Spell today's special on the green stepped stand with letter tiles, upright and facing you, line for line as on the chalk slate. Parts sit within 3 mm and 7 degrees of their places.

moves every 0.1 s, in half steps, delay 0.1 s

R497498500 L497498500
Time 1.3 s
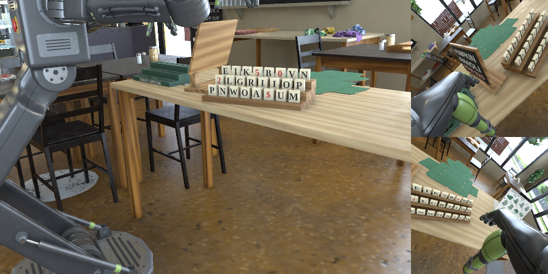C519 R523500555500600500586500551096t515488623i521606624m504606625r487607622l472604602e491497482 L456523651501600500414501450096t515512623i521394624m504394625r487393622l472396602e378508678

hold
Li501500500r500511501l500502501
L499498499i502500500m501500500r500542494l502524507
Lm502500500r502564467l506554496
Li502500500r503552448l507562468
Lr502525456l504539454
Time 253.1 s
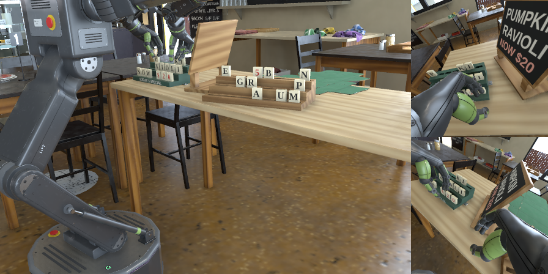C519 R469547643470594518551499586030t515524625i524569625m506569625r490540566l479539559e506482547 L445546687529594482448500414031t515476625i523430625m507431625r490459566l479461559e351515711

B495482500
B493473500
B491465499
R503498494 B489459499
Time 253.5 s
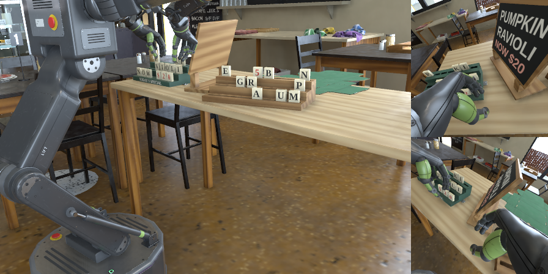C519 R474547636471594518551499586030t515524625i524569625m506569625r490540566l479539559e510482541 L450546680529594482448500414031t515476625i523430625m507431625r490459566l479461559e356515704

B487454499
B485449500
B484445500
B484442500
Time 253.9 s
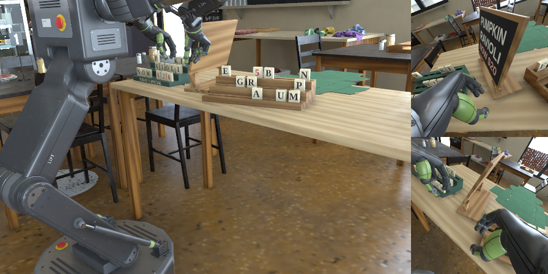C519 R486547617471594518551499586030t515524625i524569625m506569625r490540566l479539559e522482524 L462546662529594482448500414031t515476625i523430625m507431625r490459566l479461559e368515687

B484439499
B483438499
B483438499
B483438499
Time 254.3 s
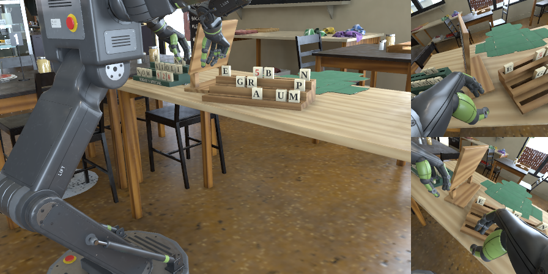C519 R503547594470594518551499586030t515524625i524569625m506569625r490540566l479539559e538482501 L479547638529594482448500415031t515476625i523430625m507431625r490459566l479461559e383515665

B483440499
B484443500
B485447500
B487452499
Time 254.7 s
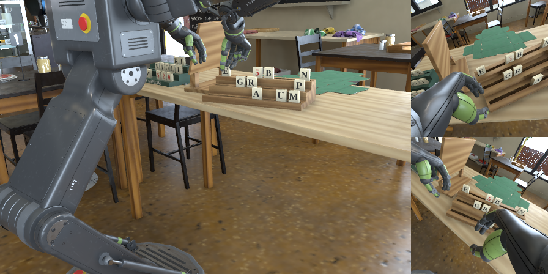C519 R518547571470594519551499586030t515524625i524569625m506569625r490540566l479539559e553482478 L494546615529594482448500415031t515476625i523430625m507431625r490459566l479461559e399515642

B488458499
B490464500
B492470500
B494478500
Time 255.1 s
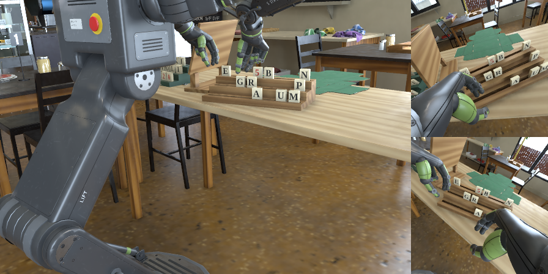C519 R528547556470594519552499586030t515524625i524569625m506569625r490540566l479539559e564482462 L505546600529594482448500415031t515476625i523430625m507431625r490459566l479461559e410515626

B496486500
B498494500
hold
hold
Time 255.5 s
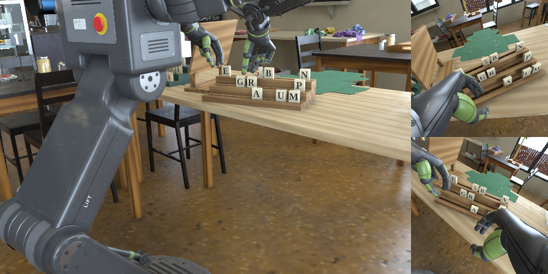C519 R531547551470594519552499586030t515524625i524569625m506569625r490540566l479539559e568482456 L508546596529594482448500415031t515476625i523430625m507431625r490459566l479461559e414515620

hold
hold
hold
hold
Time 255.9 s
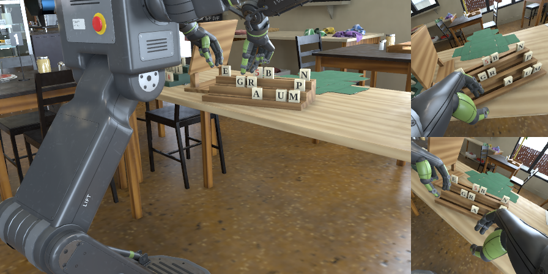C519 R531547552471594518552499586030t515524625i524569625m506569625r490540566l479539559e568482456 L507546596529594482448500415031t515476625i523430625m507431625r490459566l479461559e414515620

hold
hold
R517498512 L512498508
R539498527 L529498517
R559500540 L543498526
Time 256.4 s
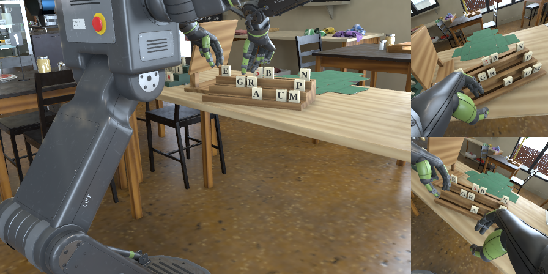C519 R532547552470594518552499586030t515524625i524569625m506569625r490540566l479539559e568482456 L509546597529594482448500415031t515476625i523430625m507431625r490459566l479461559e415515620

R571500546 L551500531
R575502548e505502528 L555500533
R575504548500498500500 L554500532501498499500
R575506548 L554500532
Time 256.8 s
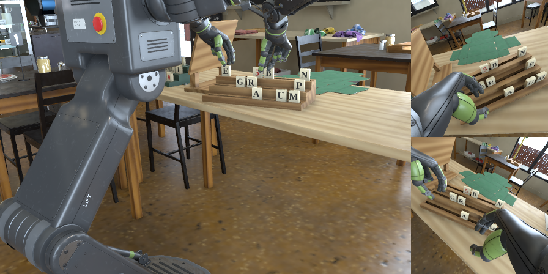C519 R547548562470594518551500586030t515524625i524569625m506569625r490540566l479539559e569481461 L520547603529594482448499415031t515476625i523430625m507431625r490459566l479461559e423515619

R573508549 L554500532
R572516548 L554502532e543490490
R568524546 L554506532
R554536537 L546510528
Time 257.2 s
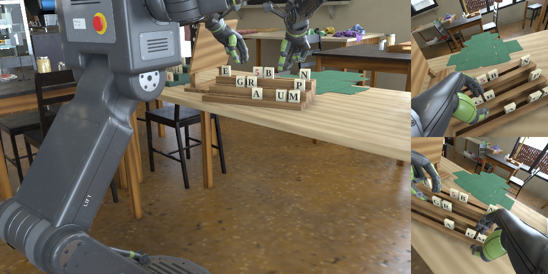C519 R564550573470594518551500586030t515524625i524569625m506569625r490540566l479539559e570481470 L533548610529594482448499414031t515476625i523430625m507431625r490459566l479461559e432514617

R539542527 L536514521
R519536512 L519518512
R504524502 L504518504
L496510498
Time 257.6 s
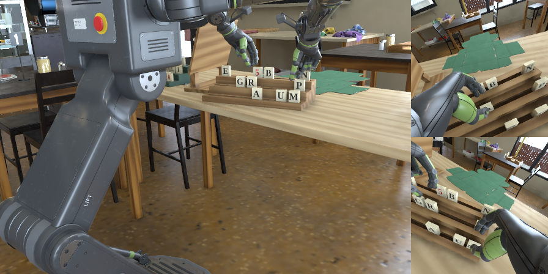C519 R574559580470594518551500586030t515524625i524569625m506569625r490540566l479539559e570487478 L541551615529594482448499414031t515476625i523430625m507431625r490459566l479461559e438514614

R497500500
R497498500
hold
hold
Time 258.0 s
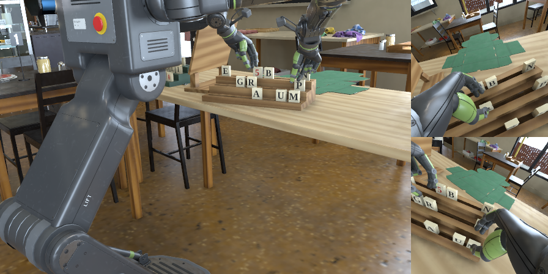C519 R574561580470594518551499586030t515524625i524569625m506569625r490540566l479539559e570487478 L541553615529594482448500414031t515476625i523430625m507431625r490459566l479461559e438515614

hold
R494498500 L496498501
hold
hold
R496496501
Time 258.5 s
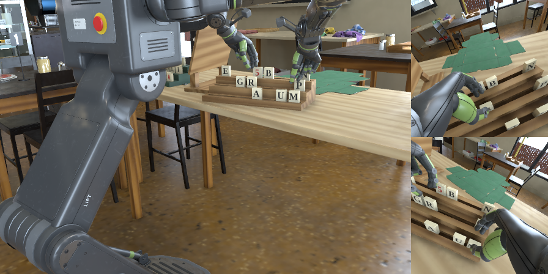C519 R574561580470594518551499586030t515524625i524569625m506569625r490540566l479539559e570487479 L541553616529594482448500414031t515476625i523430625m507431625r490459566l479461559e438516614

hold
hold
R500518497t500506499i500496500m500495500 L499518499t500494499i500504500m500505500
R502536496500498500500 L499536499500498500500
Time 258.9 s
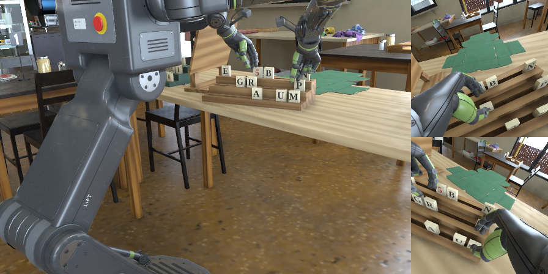C519 R574561580470594518551499586030t515524625i524569625m506569625r490540566l479539559e570487479 L541553616530594482448500414030t515476625i523430625m507431625r490459566l479461559e438516614

R500542497t500506500i500496500m500495500e499516517 L499542499t500495500i500504500
R499536501i500496500m500495500e499514520 L500534500t500497500i500504500m500505500
R497526500t500503500i500496500m500495500 L497528500t500497500i500504500m500505500
R496518498t500504500i500496500m500495500 L497516500t499496500i500504500m500505500
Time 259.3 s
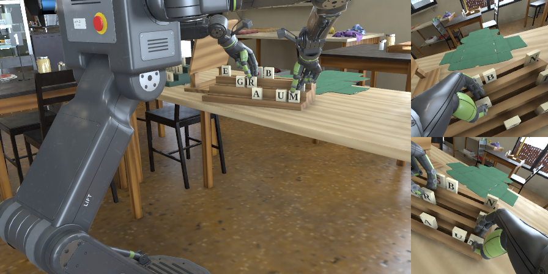C519 R574570580470594518550500587018t515531624i524564625m506562625r490540566l479539559e570491481 L541562616529594482449500414019t516470624i523436625m507437625r490459566l479461559e438520612

Rt500505500i500496500m500495500 L496510498i500504500m500505500
R497500500i500496500m500495500 Lt500497500i500504500m500505500
Rt500499500i500495500m500499500 Lt500496500i500504500m500505500
Ri500495500m500500499 Lt500501500i500504500m500500499
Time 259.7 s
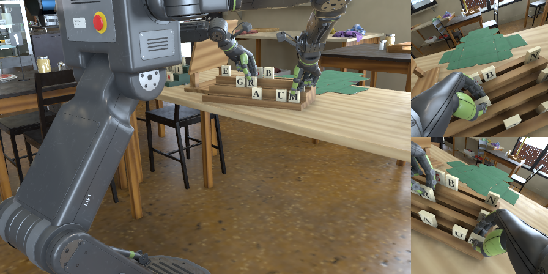C519 R574572580470594518550499587010t515534625i524559625m506558626r490540566l479539559e570492482 L541564615529594483449500414011t515467624i523441625m507442626r490459566l479461559e438521612

Rt500500499i499495500 Li500504500m500499499
Rt501510497i499499499m500496498 L497496500
R496488498t502517495i498496498m500492498r500500497l500500498 L497488500t501490498i500502499m499505499
R496476498t502522493i498493497m499490497 L497476500t502482495i499504498m499508498r500500497l500499498
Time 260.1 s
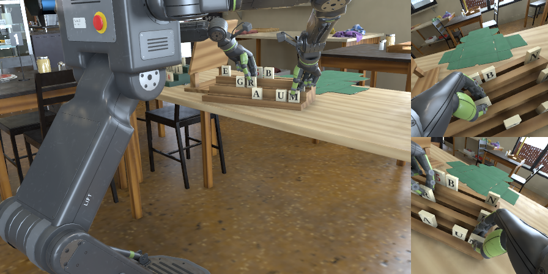C519 R574572580470594518550500587009t515534624i524557626m506557625r490540566l479539559e570492482 L541564615529594482449500414011t515469625i524444626m507442625r490459566l479461559e438521612

R497458500t502519494i498491497m499490496r500500497l501500497 L497460500t502478493i498506497m499510496l501500497
R496446501r500500497 L497448500t502481493i498508496m500510495e505474509
R496432498i498490496r500500497l501500498 L497434500i498510496m500511495r500500497l501500497e505464512
R493424498t501517494r500500497l500500498 L493428498
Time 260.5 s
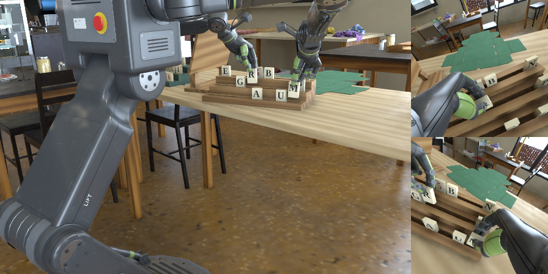C519 R574563580470594518550500587007t515536624i523558626m506557626r490540562l479539556e570489480 L541555616529594483449500414007t515464624i523442625m507443625r490459563l480461557e438517613

R476420501499506499500e495452491 L477432496500506500500t501482494i499509497r500500497l500500498
R455422501497512500500i499491497m499490495r500500497l500500498 L456448497500512500500r499500497l500500498
R429434503499514501500 L436464496500514500500
R408452504500516500500r500501498l500501498 L425478493500516500500r500499497l500499498
